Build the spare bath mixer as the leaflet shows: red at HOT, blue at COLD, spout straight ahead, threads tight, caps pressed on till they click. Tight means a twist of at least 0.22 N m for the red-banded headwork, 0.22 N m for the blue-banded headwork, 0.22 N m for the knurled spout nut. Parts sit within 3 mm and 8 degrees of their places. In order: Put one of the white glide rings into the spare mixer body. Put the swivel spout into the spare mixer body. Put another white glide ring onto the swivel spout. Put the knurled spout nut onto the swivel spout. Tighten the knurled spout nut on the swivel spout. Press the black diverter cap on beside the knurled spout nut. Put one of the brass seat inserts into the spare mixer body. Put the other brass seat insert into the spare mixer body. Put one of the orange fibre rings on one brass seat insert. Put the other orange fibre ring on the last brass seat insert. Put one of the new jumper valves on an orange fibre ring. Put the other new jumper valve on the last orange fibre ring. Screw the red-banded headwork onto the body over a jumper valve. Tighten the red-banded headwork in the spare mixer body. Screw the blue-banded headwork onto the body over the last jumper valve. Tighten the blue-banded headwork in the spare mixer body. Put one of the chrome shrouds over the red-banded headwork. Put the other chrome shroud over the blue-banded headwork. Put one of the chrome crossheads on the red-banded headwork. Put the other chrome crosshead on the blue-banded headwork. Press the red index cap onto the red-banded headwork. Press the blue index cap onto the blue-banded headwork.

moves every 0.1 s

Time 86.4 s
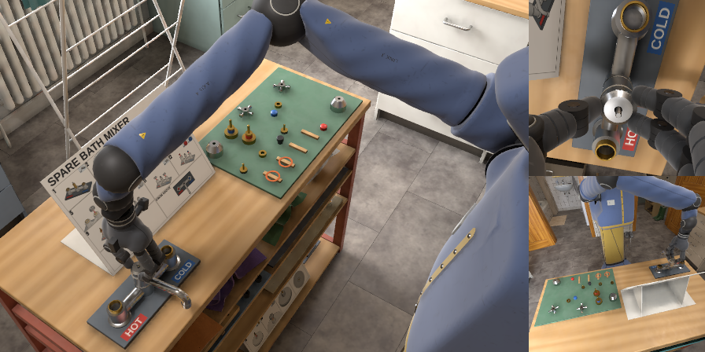C548 R426768426499600500585500447026t500474676i515523677m485522677e511647488

R502499500500552499500
R502499500500552499500
R502499500501552500500
R503499499501552500500e496519503
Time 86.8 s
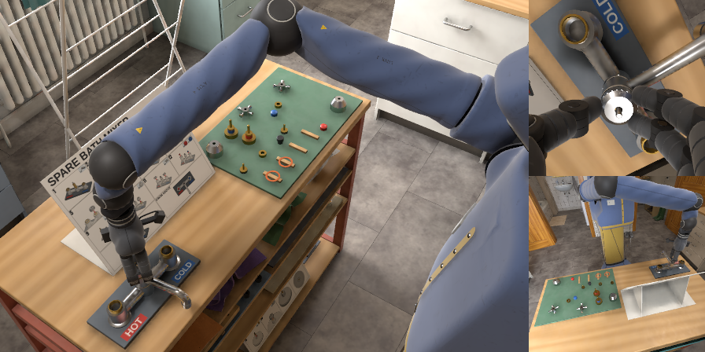C548 R426768426500600500525500403026t500475676i515524678m485522677e509655492

R503499499500551500500
R502499499500551500500
R502498498500552500500e496518501
R502499498500551499500
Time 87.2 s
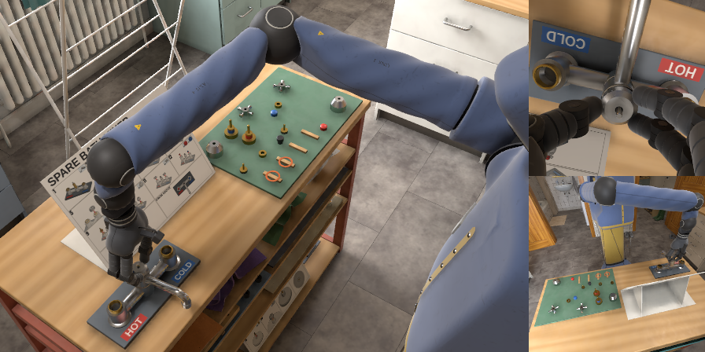C548 R427768426500600500452500412026t500475676i515524678m485522677e509662495

R502499498500550500500
R502499497501548500500
R501499497501545500500e498503496
R501499497500544499500e499495495
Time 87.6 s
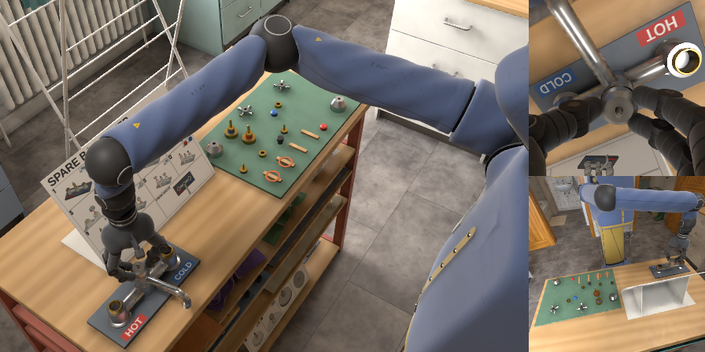C548 R427768426500600500407500464026t500475676i515524678m485522677e508667496

R501499497500546500500
R501499498500547500500e498512500
R500499498500534500500
hold
